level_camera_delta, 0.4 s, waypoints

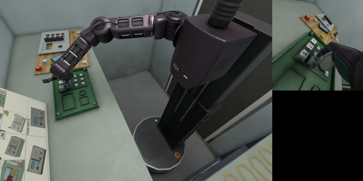R -360 593 525, 0 100 0, -40 0 91, 11, tips 12 23 104, 12 56 105, 5 38 52, -9 36 47, -18 35 43. Base. Camera 1501, 5 77 64, 100 -7 0

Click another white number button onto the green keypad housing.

R500507501502500497489t501514496i502484495m500500501r500500500l500500500 B500500500
